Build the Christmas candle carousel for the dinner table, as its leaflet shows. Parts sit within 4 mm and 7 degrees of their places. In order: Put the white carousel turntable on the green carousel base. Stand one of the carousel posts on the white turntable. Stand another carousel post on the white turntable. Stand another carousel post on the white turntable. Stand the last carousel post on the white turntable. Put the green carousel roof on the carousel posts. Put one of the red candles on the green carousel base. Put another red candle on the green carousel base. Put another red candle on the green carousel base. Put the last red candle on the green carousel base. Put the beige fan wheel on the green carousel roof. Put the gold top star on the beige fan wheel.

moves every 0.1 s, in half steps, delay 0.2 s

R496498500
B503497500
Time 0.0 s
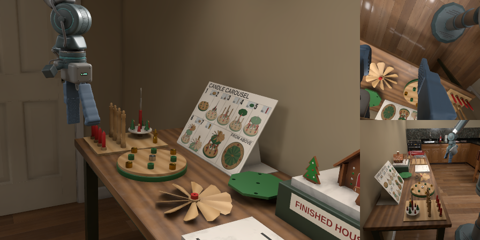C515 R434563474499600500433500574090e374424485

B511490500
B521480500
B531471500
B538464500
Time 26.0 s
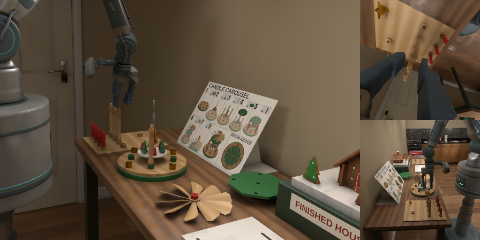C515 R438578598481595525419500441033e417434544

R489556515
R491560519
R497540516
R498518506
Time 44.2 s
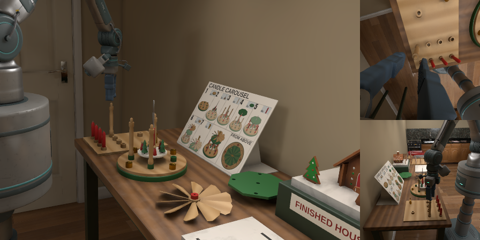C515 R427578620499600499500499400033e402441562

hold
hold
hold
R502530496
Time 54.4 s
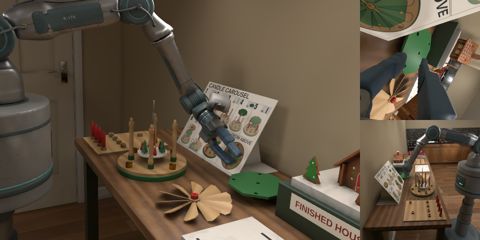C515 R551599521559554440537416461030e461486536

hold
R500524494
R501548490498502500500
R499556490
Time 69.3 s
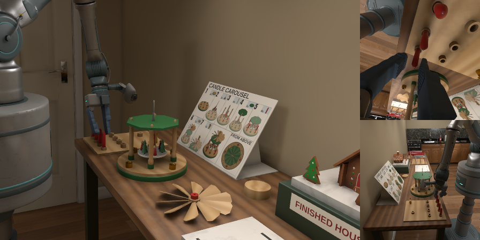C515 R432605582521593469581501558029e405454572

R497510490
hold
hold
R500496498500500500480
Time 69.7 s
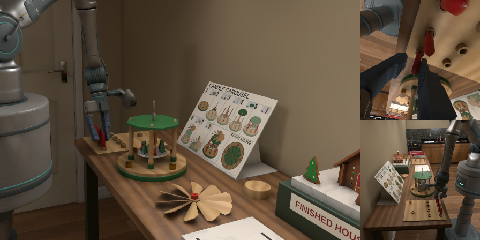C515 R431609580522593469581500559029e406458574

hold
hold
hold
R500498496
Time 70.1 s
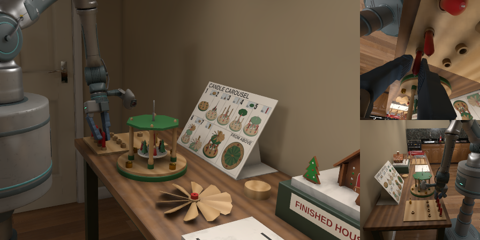C515 R432609580522593469581500559013e406458574

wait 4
R502498496
hold
hold
hold
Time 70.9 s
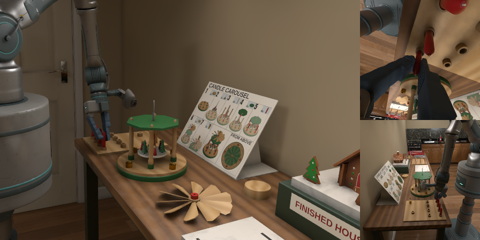C515 R432609580522593469581500559013e406458574

R500472498
R502450498
R504450496
R511464489
R533472484498500498500
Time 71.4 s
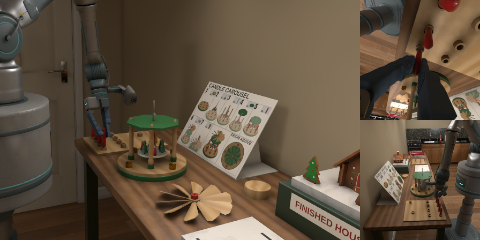C515 R432604580522593470581500559013e405453571

R555472477498498498500
R572470466
R582468461500498498500
R586474461
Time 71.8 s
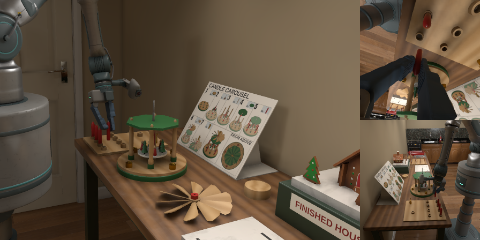C515 R438598577523592469580500559013e408449566

R582482467
R569492476500500500500
R547498483
R523500491500500500500
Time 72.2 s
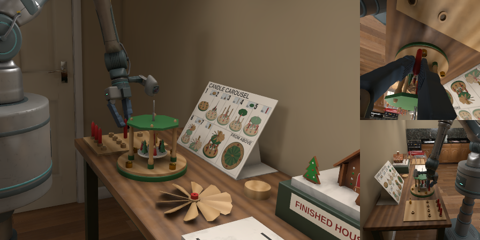C515 R456593569523592469580500560013e418446558

hold
R498498498
hold
hold
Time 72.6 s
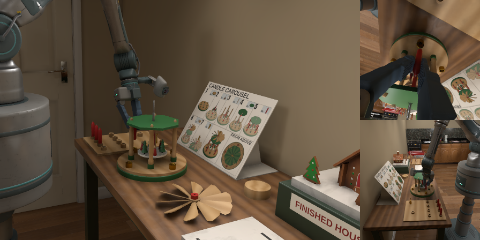C515 R463593567522592469580501560013e422447555

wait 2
R496498500
hold
R498498498
hold
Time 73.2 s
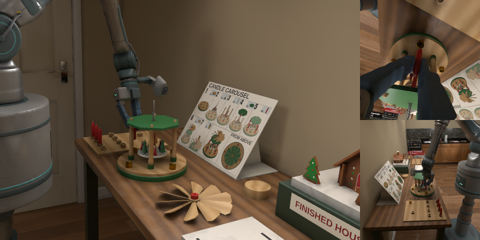C515 R463593567522592469580501560013e422447555

hold
R500516494502500502500
R501534490
R501538490
R502528494
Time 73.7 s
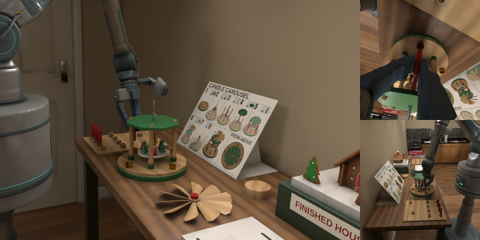C515 R463595567522593470580501560013e423448556

R500520496
R500518496
R498522498
R498522498
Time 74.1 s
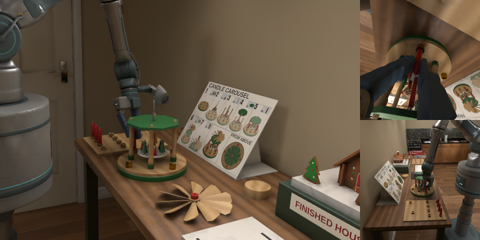C515 R463602566522593470580501560013e426453558

R498514496
R498506496
hold
hold
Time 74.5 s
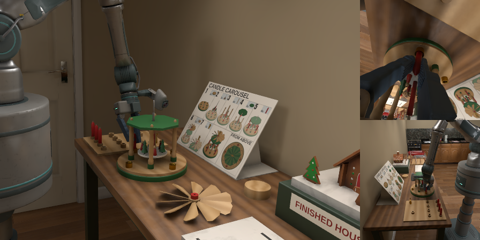C515 R463605566522593470580501560013e427456560

R498502496500500500516
hold
hold
hold
R498488502
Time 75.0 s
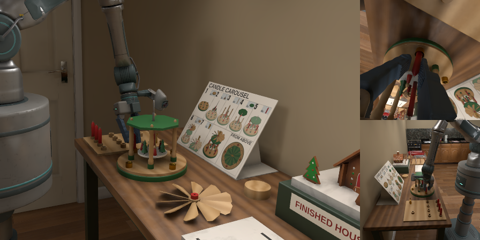C515 R463606566522593470580501560029e427456560

R499472510
R495454516
R489444519
R479448519
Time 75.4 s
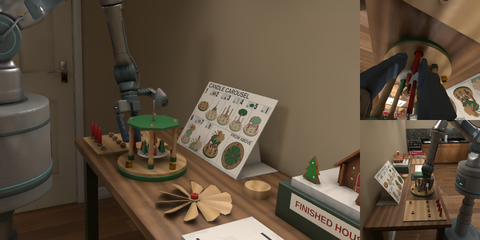C515 R463603567522593470580501560029e426454559

R469464520500502502500
R452478527500504502500
R428486540502504500500
R411494551502506500500
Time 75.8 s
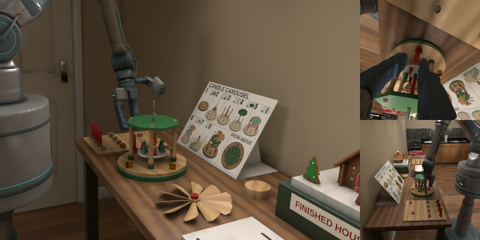C515 R459594571521593470580501560029e420447558

R407502558500508500500
R409510560498510500500
R411514559500510500500
R423514551500508500500
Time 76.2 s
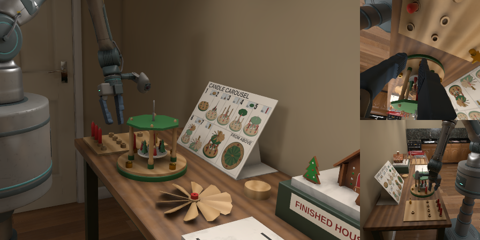C515 R442592582521593469583500556029e409447564

R440514538500508502500
R463512522500506502500
R486504507
R498498498
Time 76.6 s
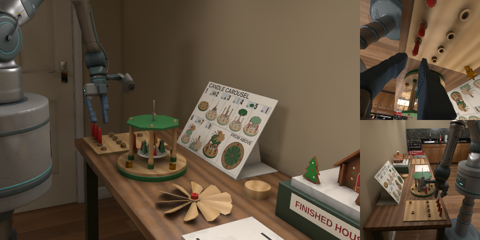C515 R426596594519592467586500551029e399451572

hold
hold
R500498498
R502502498
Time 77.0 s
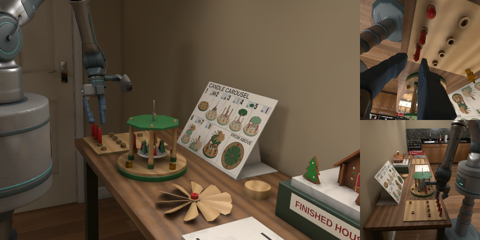C515 R424596595518593467587500550029e398452573

R506520492
R509538485
R509546481
R507544482
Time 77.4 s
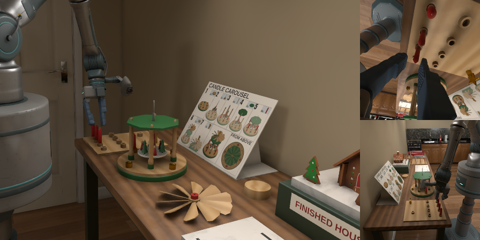C515 R424600594518593467587501550029e398453574

R503532484
R497520486
R497508490
hold
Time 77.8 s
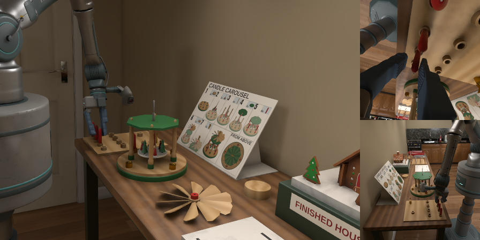C515 R426608591518593467587501550029e401460577

hold
R500498498502500500480
hold
R500498498500500500500
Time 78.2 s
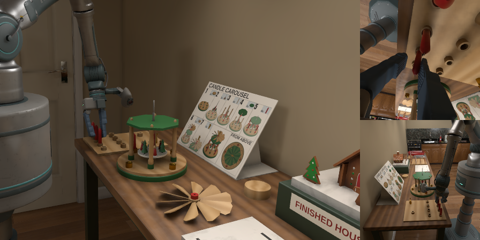C515 R426609590518593467587500550029e402461578

hold
hold
hold
R500470496
R500446496
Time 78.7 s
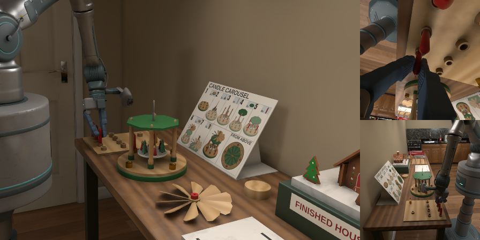C515 R426609590518593467587500550013e402461578

R508446498500504500500
R520464497498508500500
R546474501498516500500
R572476502498524498500
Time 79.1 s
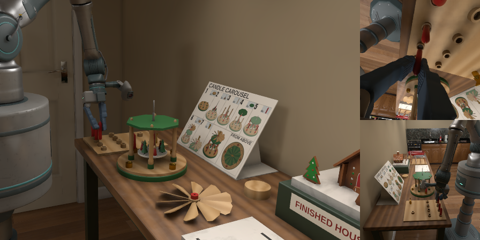C515 R426601590518593468587500549013e401454574

R590478499498532498500
R598480494498536498500
R602482490500536498500
R601484486500534496500
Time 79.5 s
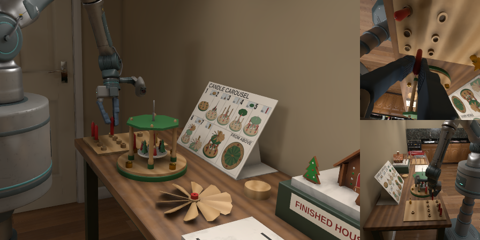C515 R440597591512592463594501533013e410455570

R601486482500534496500
R601488480500534498500
R601490474500536498500
R598494468500536498500
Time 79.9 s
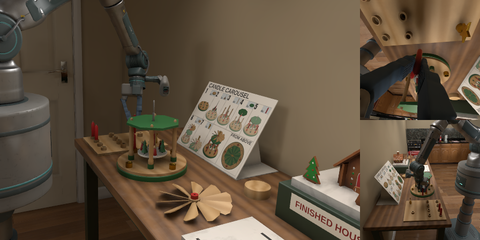C515 R462594589503592461600500507013e424460565

R596494460500534498500
R591494452502534498500
R581496441502532498500
R566498434502530500500
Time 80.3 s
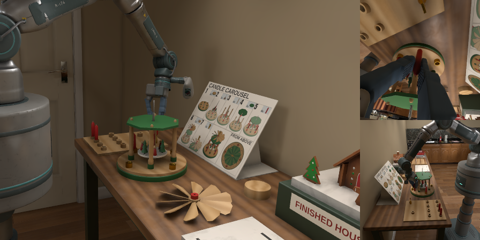C515 R483593582493592461598500480013e438467559

R542502439500524500500
R519504453500516498500
R502502474500508498500
hold
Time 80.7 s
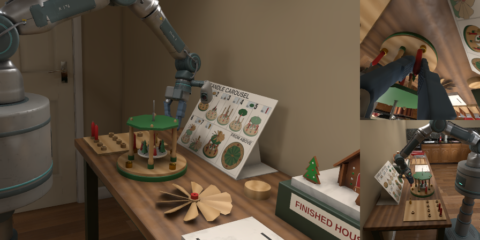C515 R498593569484592465591500459013e448471549

hold
hold
hold
hold
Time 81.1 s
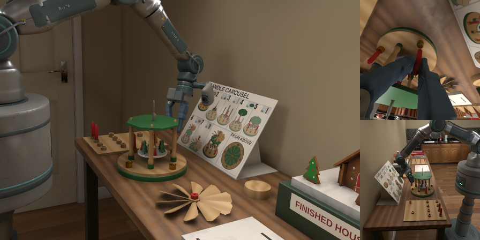C515 R498593566484592466590499456013e449471547

R498496500
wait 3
R494516494502500500500
R489532491504500498500
R491536490
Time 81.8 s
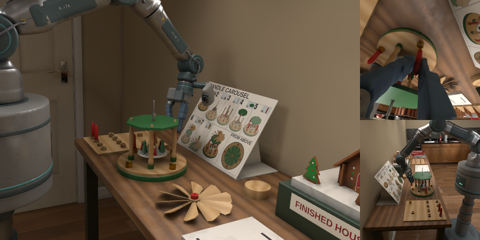C515 R498593566484592466590499456013e449471547

R494528494
R496522496
R498518498
R498520498
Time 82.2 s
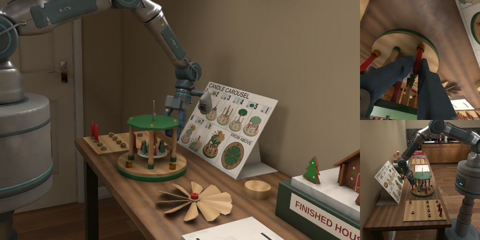C515 R497601565484593467590499456013e450474547

R498522500
R498516500
hold
hold
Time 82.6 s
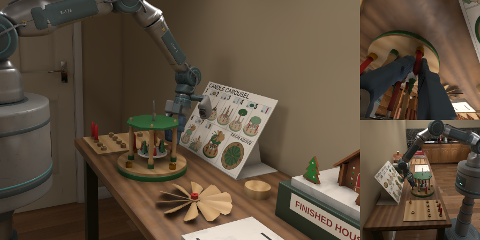C515 R497605565484593467590500456013e451477548

R498500500500500500516
hold
hold
hold
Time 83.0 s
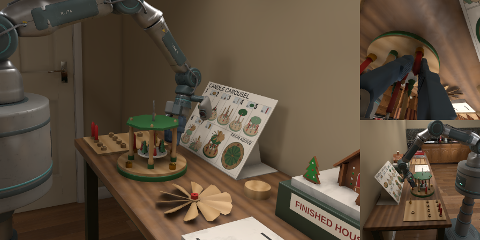C515 R497606565484593467590500456024e451478548

R498494500
R502480504
R508464508
R511446513
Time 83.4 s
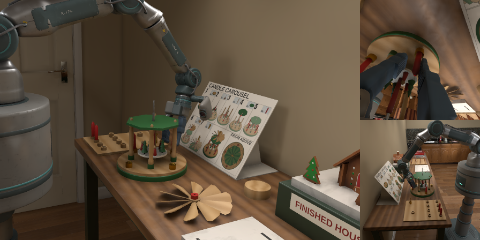C515 R497605565484593467590500456029e451478548

R509438521502498500500
R500446530512492499500
R490460539522484501500
R474470542528480502500
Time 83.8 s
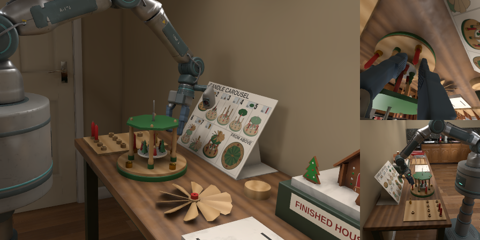C515 R500595569485594468590500457029e450473548

R460476542530480502500
R446478539530480502500
R438480534530480500500
R428482530530480500500
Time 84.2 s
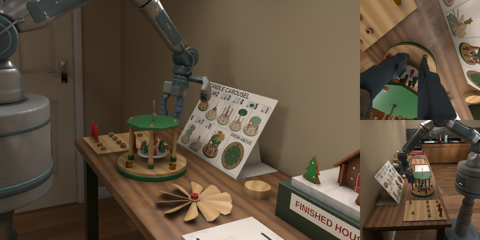C515 R494589578487598486595509471029e445463546

R420484529530478502500
R410488529530478502500
R403490526530480500500
R405492522528482500500
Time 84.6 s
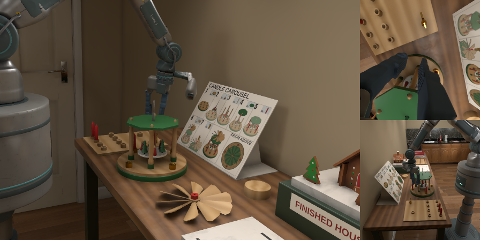C515 R478586585487599506599513490029e438451543

R409494517524484501500
R419498513522486501500
R427502512520486501500
R432502510518488501500
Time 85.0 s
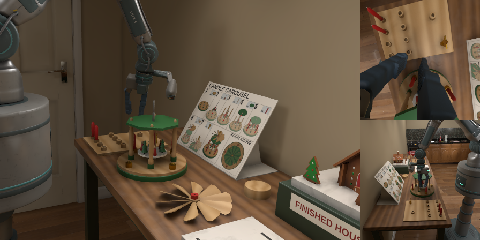C515 R459585590486596522599513505029e430442542

R438504508516488501500
R442504507516488501500
R446506507514488501500
R448508507514490501500
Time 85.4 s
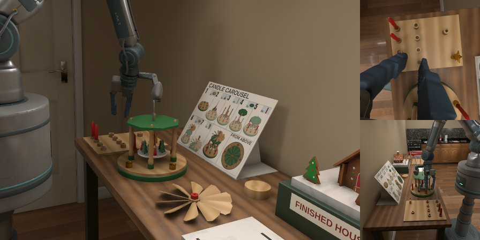C515 R445586592484593533598512515029e426439543

R450510507516490499500
R450512507516488499500
R450514507518488499500
R450520509520486499500
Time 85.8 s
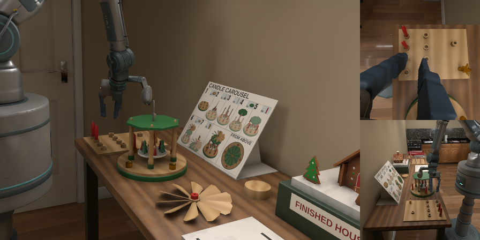C515 R434588594481589541597509524029e424440545

R450526509520484499500
R457532515522484499500
R465534516520486499500
R481522511514490499500
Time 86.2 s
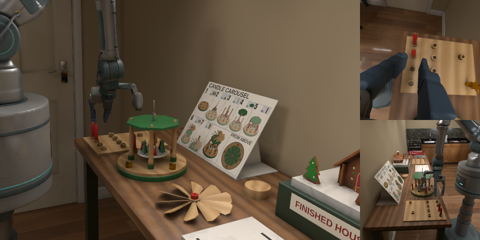C515 R424593596477583551594504535029e426445550

hold
hold
R498496496
hold
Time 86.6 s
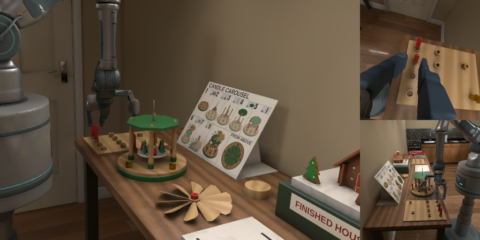C515 R421598598475579556591500541029e430452554

hold
hold
R500498498
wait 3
R495518512
R489536525
